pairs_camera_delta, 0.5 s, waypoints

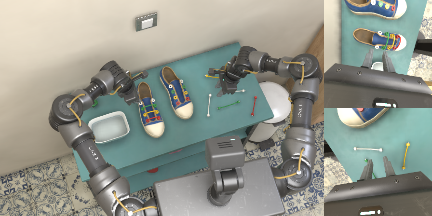R 245 -76 1986, -27 41 87, -14 -91 38, 30. L -102 -45 1876, 27 29 92, 26 90 -36, 27. Base. Camera 2674, 3 -38 -92

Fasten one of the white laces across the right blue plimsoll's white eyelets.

R: position x=+116 y=-19 z=+37 rotation rx=+1.7 ry=+14.1 rz=-1.3 | L: position x=+0 y=+0 z=+1 | base forward=+0 left=+0 turn_left=+0.0
